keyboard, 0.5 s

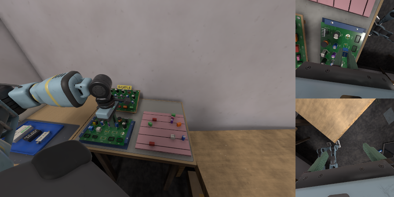R 424 253 -95, 0 100 0, 85 0 -53, 110. L -169 385 321, 1 100 0, -14 0 -99, 15. Base. Head 32 36. Camera 471, 0 59 81, 100 0 0

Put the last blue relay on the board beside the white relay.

L> a43 f25 w3 x7
